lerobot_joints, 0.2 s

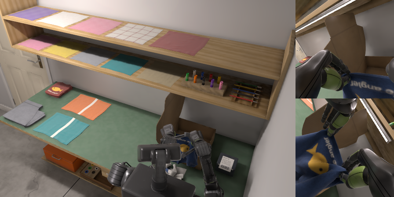R joints 47 -1 -26 126 16 -104 -9, 479 -18 318, 54 -2 -84, 60 71 37, 1, tips 17 42 123, 21 58 126, 4 58 125, -13 52 122, -28 54 109. L joints 41 -12 -28 129 -44 -115 39, 479 119 322, 55 -2 -84, -66 -63 -41, 0, tips 15 -39 123, 21 -53 126, 4 -53 126, -13 -47 122, -28 -49 109. Torso joints 441. Base. Camera -588 -259 1384, 72 37 -58, 46 -89 0
{"right_j1.pos": 47.5, "right_j2.pos": -0.7, "right_j3.pos": -26.3, "right_j4.pos": 126.5, "right_j5.pos": 16.0, "right_j6.pos": -103.8, "right_j7.pos": -8.8, "right_grip.pos": 1, "right_thumb_x.pos": 17.2, "right_thumb_y.pos": 42.1, "right_thumb_z.pos": 122.7, "right_index_x.pos": 21.3, "right_index_y.pos": 58.2, "right_index_z.pos": 125.6, "right_middle_x.pos": 4.3, "right_middle_y.pos": 57.7, "right_middle_z.pos": 124.9, "right_ring_x.pos": -12.7, "right_ring_y.pos": 52.1, "right_ring_z.pos": 121.9, "right_little_x.pos": -27.8, "right_little_y.pos": 53.8, "right_little_z.pos": 109.1, "left_j1.pos": 40.6, "left_j2.pos": -11.6, "left_j3.pos": -27.8, "left_j4.pos": 128.9, "left_j5.pos": -44.2, "left_j6.pos": -115.1, "left_j7.pos": 38.6, "left_grip.pos": 0, "left_thumb_x.pos": 15.5, "left_thumb_y.pos": -39.0, "left_thumb_z.pos": 123.5, "left_index_x.pos": 21.2, "left_index_y.pos": -52.9, "left_index_z.pos": 125.6, "left_middle_x.pos": 4.4, "left_middle_y.pos": -52.8, "left_middle_z.pos": 125.6, "left_ring_x.pos": -13.0, "left_ring_y.pos": -47.5, "left_ring_z.pos": 122.0, "left_little_x.pos": -27.7, "left_little_y.pos": -49.2, "left_little_z.pos": 109.3, "t1.pos": 441.2, "forward.pos": 0.0, "left.pos": 0.0, "turn_left.pos": 0.0}

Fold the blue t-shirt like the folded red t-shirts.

{"right_j1.pos": 47.5, "right_j2.pos": -0.7, "right_j3.pos": -26.3, "right_j4.pos": 126.6, "right_j5.pos": 15.9, "right_j6.pos": -104.0, "right_j7.pos": -8.7, "right_grip.pos": 0, "right_thumb_x.pos": 17.0, "right_thumb_y.pos": 54.0, "right_thumb_z.pos": 117.7, "right_index_x.pos": 20.6, "right_index_y.pos": 48.5, "right_index_z.pos": 122.2, "right_middle_x.pos": 4.6, "right_middle_y.pos": 53.7, "right_middle_z.pos": 123.2, "right_ring_x.pos": -12.7, "right_ring_y.pos": 52.0, "right_ring_z.pos": 121.9, "right_little_x.pos": -27.7, "right_little_y.pos": 53.8, "right_little_z.pos": 109.1, "left_j1.pos": 40.6, "left_j2.pos": -11.6, "left_j3.pos": -27.8, "left_j4.pos": 129.0, "left_j5.pos": -44.3, "left_j6.pos": -115.2, "left_j7.pos": 38.5, "left_grip.pos": 0, "left_thumb_x.pos": 16.8, "left_thumb_y.pos": -53.6, "left_thumb_z.pos": 118.2, "left_index_x.pos": 20.4, "left_index_y.pos": -43.6, "left_index_z.pos": 122.1, "left_middle_x.pos": 4.7, "left_middle_y.pos": -47.1, "left_middle_z.pos": 122.6, "left_ring_x.pos": -12.9, "left_ring_y.pos": -48.0, "left_ring_z.pos": 122.0, "left_little_x.pos": -27.6, "left_little_y.pos": -49.6, "left_little_z.pos": 109.3, "t1.pos": 441.2, "forward.pos": 47.1, "left.pos": -0.1, "turn_left.pos": 0.0}
